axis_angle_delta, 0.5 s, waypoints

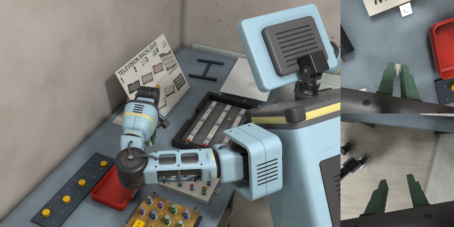R 439 -261 143, 1 -1 -100, 85 -52 1, 36. L 469 405 81, 1 0 -100, -14 99 0, 13. Base. Camera -576 804 1025, 74 -34 -59, -42 -91 1

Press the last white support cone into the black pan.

right position: 0.0 0.0 0.0
left position: 3.8 -19.2 -0.1; rotation: -0.03 0.03 1.00 9.2; gripper: 0.0
